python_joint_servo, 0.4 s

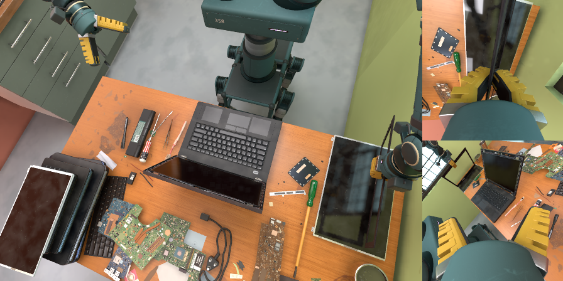R joints 23 17 -8 110 48 60 75, 507 -294 1132, 36 74 -56, 75 -59 -30, 87. L joints 7 47 -30 81 -2 44 -25, 579 467 955, 0 11 -99, 0 99 11, 0. Torso joints 164. Camera 793 172 1590, -25 -24 -94, -34 93 -15
right.servo_j([0.402, 0.301, -0.139, 1.913, 0.843, 1.054, 1.303])
right.gripper.move(0.087)
left.servo_j([0.131, 0.822, -0.532, 1.407, -0.037, 0.766, -0.443])
left.gripper.move(0.000)
torso.move(0.164)

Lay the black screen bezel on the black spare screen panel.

right.servo_j([0.401, 0.301, -0.138, 1.914, 0.843, 1.053, 1.304])
left.servo_j([0.006, 0.899, -0.557, 1.540, -0.052, 0.609, -0.295])
